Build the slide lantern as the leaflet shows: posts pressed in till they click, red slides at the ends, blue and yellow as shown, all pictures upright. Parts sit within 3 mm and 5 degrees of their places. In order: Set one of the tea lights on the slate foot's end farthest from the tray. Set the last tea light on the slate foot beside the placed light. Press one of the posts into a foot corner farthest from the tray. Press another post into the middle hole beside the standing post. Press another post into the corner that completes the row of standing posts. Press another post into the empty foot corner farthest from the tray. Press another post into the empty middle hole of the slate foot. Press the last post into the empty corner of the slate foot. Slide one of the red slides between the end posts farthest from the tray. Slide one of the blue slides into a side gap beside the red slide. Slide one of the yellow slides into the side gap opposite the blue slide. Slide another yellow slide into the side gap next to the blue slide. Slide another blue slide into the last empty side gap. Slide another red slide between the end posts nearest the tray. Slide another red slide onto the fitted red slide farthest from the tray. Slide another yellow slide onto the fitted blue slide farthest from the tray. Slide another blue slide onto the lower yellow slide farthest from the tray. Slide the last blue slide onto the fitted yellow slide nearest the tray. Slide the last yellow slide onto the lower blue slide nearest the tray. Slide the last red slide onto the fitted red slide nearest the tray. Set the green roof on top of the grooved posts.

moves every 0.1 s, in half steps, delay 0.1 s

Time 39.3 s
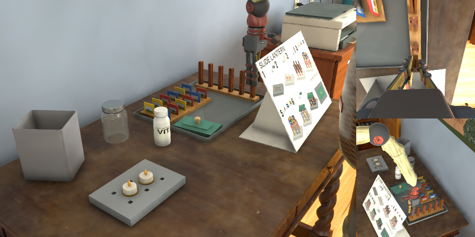C527 R569634594500600500563500578015e599474550

hold
R500496497
hold
hold
R500480497
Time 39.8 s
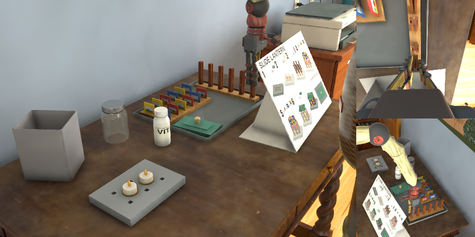C527 R569634594500600500563500578015e599474550

R500458497
R502426499
R502404496
R494390490
R485392479
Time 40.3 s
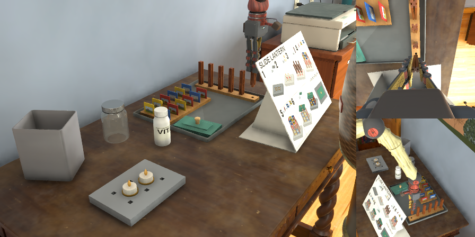C527 R569618593499600501563500578015e602464545

R471406459
R455424441
R444450424
R436472415
R434488409
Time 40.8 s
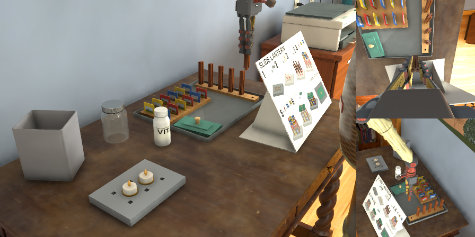C527 R558598579500600501563499578015e602448531

R432494411
R435496411
R435498411
R434498409
R434498409
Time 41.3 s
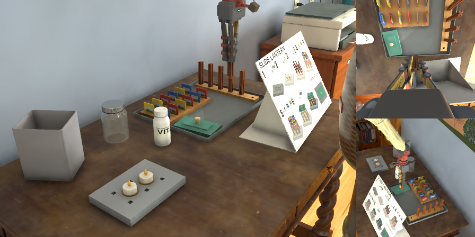C527 R539597556500600501563499578015e593446518

R434498409
R432498411
R432498411
R433498412
R433498412
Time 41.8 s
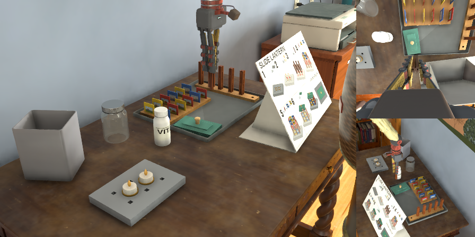C527 R521597532500600501563499578015e583447506

R433498412
R432496414
R433498415
R435498414
R435498414
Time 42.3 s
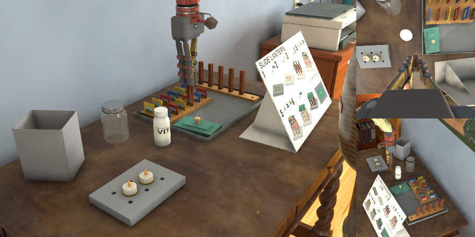C527 R503598509500600500563499578015e574451493

R433496415
R433498415
R433496415
R436498415
R436498415
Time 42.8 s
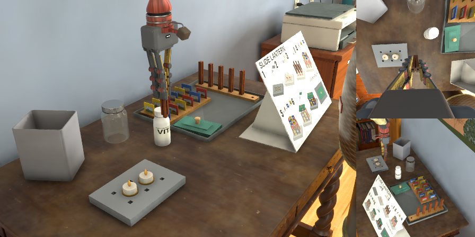C527 R484598485500600500563499578015e564458481

R436496415
R433496415
R433498415
R434504417500500500500
R437514417
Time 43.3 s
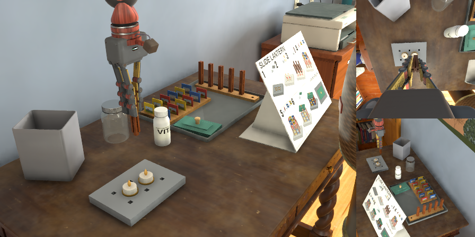C527 R466598461501600500563499578015e555470469

R445538426
R453560438
R468584459
R483594477
R496586493
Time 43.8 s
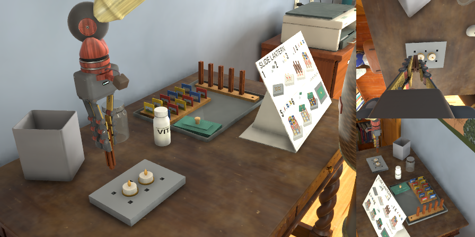C527 R452614445502600501563498578015e545492459

R503568500
R505542503
R507524505
R503506503
hold
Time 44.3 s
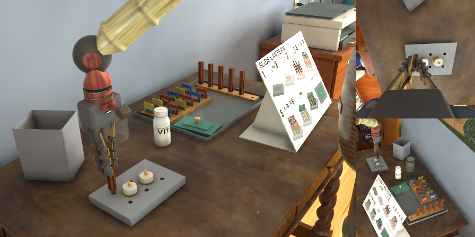C527 R452628444500600500563499578015e543505458

hold
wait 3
R507496505
R506496508
hold
R504494502
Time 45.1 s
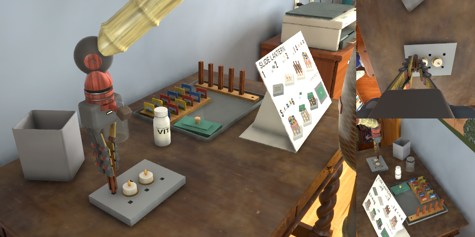C527 R452628445500600500563500578015e543505458

hold
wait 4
R503500503
R500504503
R501508502
R504508502
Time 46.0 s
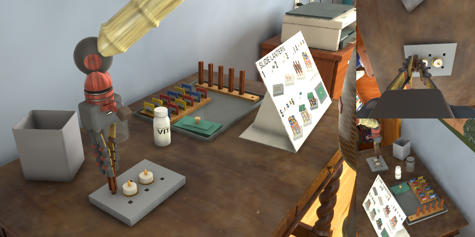C527 R452629445501600500563499578015e543506458

R504504502
hold
R504494502
hold
hold
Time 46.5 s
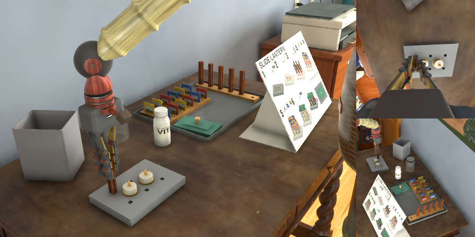C527 R452631445501600500563499578015e542508458

R504502502
R504506502
R504510502
R504514502
R504520502
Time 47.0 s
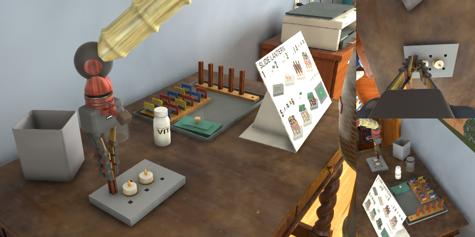C527 R452631445501600500563499578015e542509458

R504524502
R506524500
hold
hold
hold
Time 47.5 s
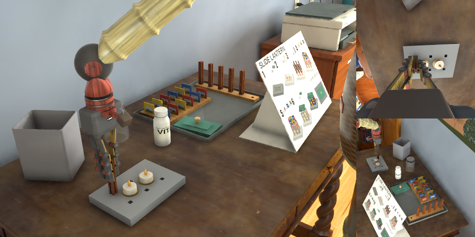C527 R452632445501600500563499578015e542511458

R503508500
R503502500
R503496500
R503490500
hold
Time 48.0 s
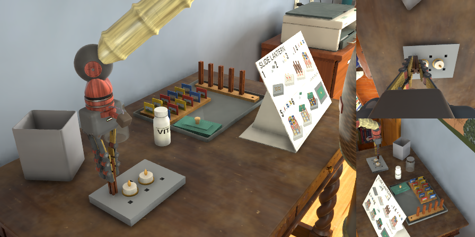C527 R452633445501600500563499578015e542511458

hold
hold
R503492500
R503494500498500501517
hold
R503496500
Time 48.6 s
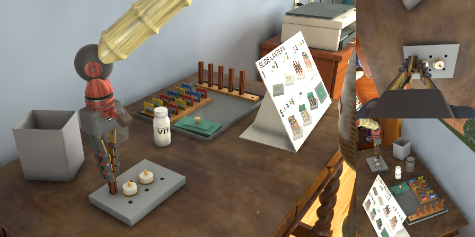C527 R452633445501600500563499578015e542509458

hold
hold
hold
hold
hold
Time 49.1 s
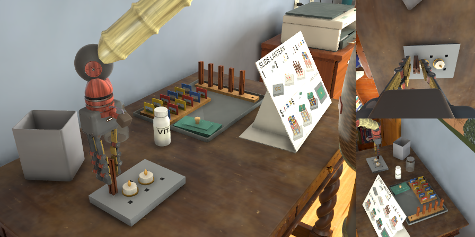C527 R452633445500600500563500578032e542509458

hold
hold
R504480502
R504460502
R503428500
R507408505500500500503
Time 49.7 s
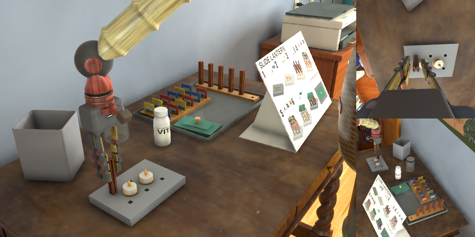C527 R452629445500600500563500578032e543506458

R518402521
R532414544
R546442566
R559472581
R565492589
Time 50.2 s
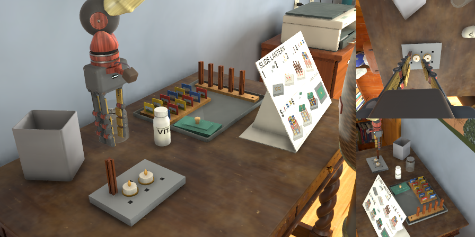C527 R458608453499600500563501578035e548484463

R562496589
R562496589
R565496589
R565494589
R564494587
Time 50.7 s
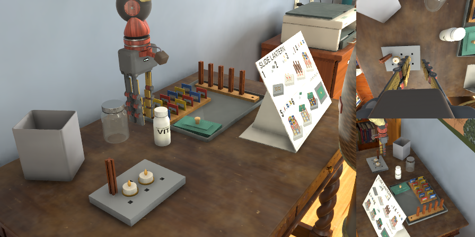C527 R474608477500600499563501578035e556471476

R562496589
R564498590
R562496589
R564496587
R564494587
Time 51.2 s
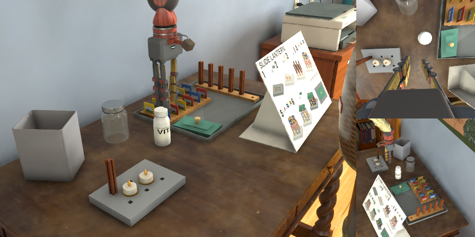C527 R490608501500600499563501578035e563463489

R564496587
R562496589
R562498589
R562496589
R564496587
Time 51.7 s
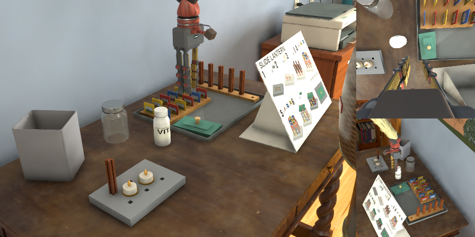C527 R506608524500600500563501578035e571459502

R562496589
R564498587
R561496587
R561496587
R563496586
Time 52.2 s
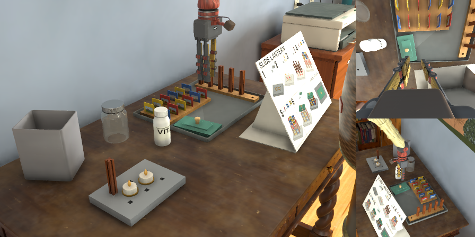C527 R522608548500600499563500578035e580456515

R563498586
R563496586
R563498586
R561496587503502500500
R560496586
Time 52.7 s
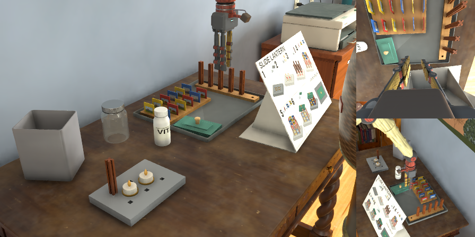C527 R539608572500600499563500578035e589457529

R561496584
R561500584
R557510580
R551524572
R536542546
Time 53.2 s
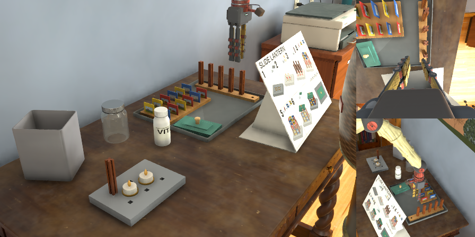C527 R555609596500600500563500577035e598460541

R517548520
R504538502
R502522496
hold
hold
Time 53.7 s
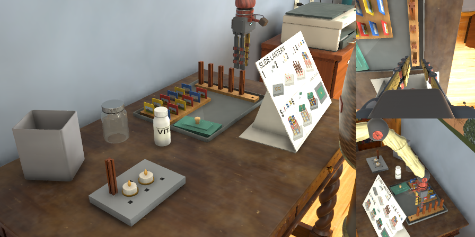C527 R559619602500600500563500577035e598468548

R502496499
hold
hold
hold
hold
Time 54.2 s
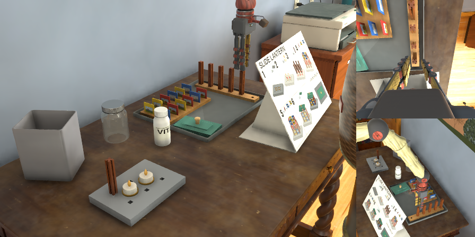C527 R560620603500600500563499577035e598469548

hold
hold
R502496496
R499496493
hold
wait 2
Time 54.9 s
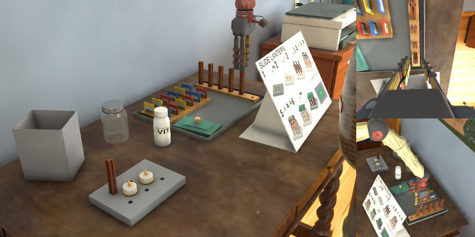C527 R559620602500600501563499577035e598469548

R502514496498500501493
R500532494
R500550494500500500500
R500554497
R500544497
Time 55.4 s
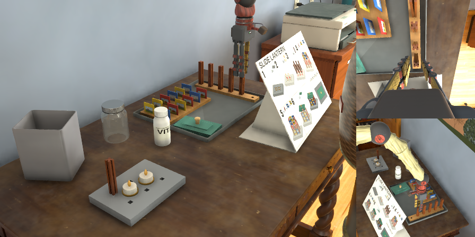C527 R559628601500600500563500577034e596474550

R500524497
R502508496
hold
hold
R502496499500500500472
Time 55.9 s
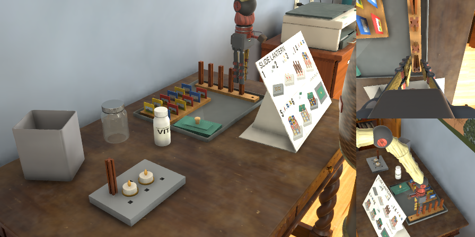C527 R559634601500600500563500577028e595479552

R502496499
hold
hold
hold
hold
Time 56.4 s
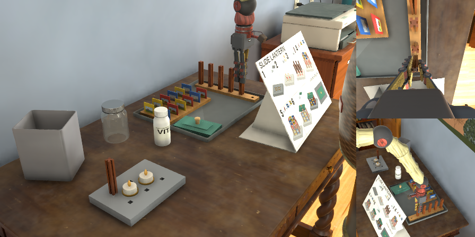C527 R559634601500600500563500577016e595479552

hold
hold
hold
hold
R500480497
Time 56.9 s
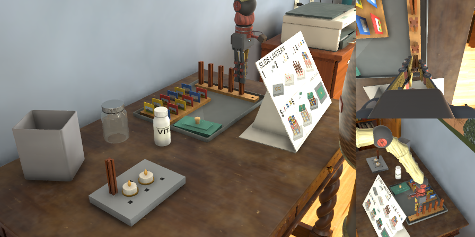C527 R559634601500600500563500577015e595479552

R500458497
R500428497
R502406496
R497392490
R488392479
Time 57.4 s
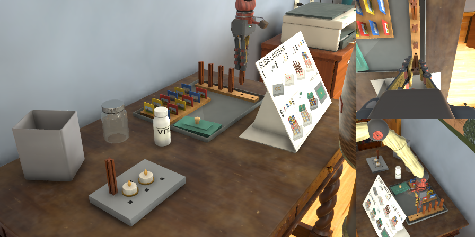C527 R559618601500600501563500577015e597469548

R474404460
R459422440
R450448422
R443470412
R442486407
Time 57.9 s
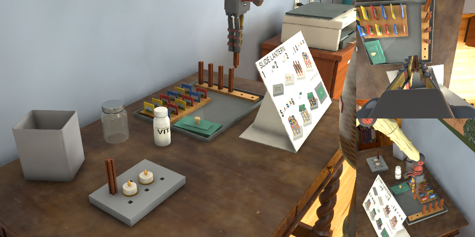C527 R549598587500600501563499577015e598453534

R439492407
R441498406
R439498407
R441496409
R441496409
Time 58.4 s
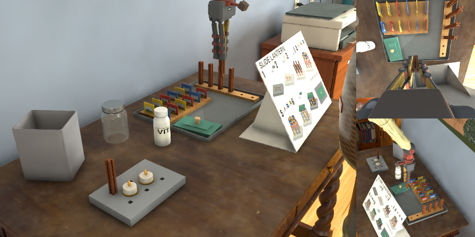C527 R533597562500600501563499577015e590450521

R439496407
R439498407
R439498407
R441498409
R441496409
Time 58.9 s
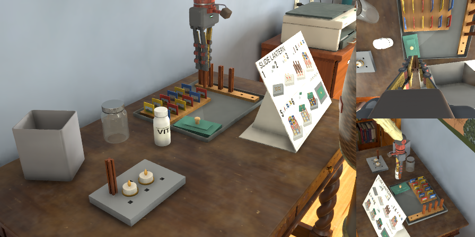C527 R516597538500600500563499577015e581450509

R441496409
R442498410
R441498411
R441496411
R441496411
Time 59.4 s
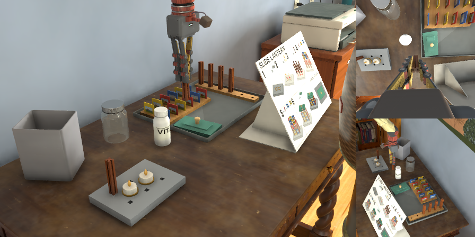C527 R500597513500600500563499577015e573453496

R441496411
R441496411
R441496411
R441498411
R441496411
